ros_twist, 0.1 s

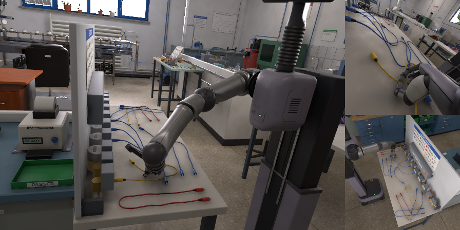R 516 -15 852, 27 -30 -91, -75 -66 0, 0, tips 16 32 90, 18 44 91, 5 37 55, -8 35 48. Base. Camera 685 727 1352, -29 -90 -32, -96 27 10

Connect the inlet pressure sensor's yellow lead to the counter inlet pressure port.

twist: {linear: {x: 0.000, y: 0.000, z: 0.000}, angular: {x: 0.00, y: 0.00, z: 0.00}}
gripper: {position: 0.013}
thumb: {thumb_x: -0.005, thumb_y: -0.019, thumb_z: 0.002}
index: {index_x: -0.008, index_y: 0.018, index_z: 0.001}
middle: {middle_x: 0.000, middle_y: 0.000, middle_z: 0.000}
ring: {ring_x: 0.000, ring_y: 0.003, ring_z: 0.014}
cmd_vel: {linear: {x: 0.000, y: 0.000}, angular: {z: 0.00}}
